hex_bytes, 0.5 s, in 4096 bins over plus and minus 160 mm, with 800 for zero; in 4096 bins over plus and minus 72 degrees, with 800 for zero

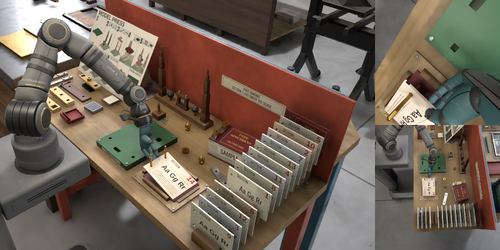R -82 831 930, 57 20 -80, -18 98 11, 8, tips 12 30 104, 17 51 105, 2 50 105. Base. Camera 1765, 2 60 80, 100 -3 0

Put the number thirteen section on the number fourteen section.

83B52F6FE7CF7BB9C3E6080080080080080080080D7F77FC800800800
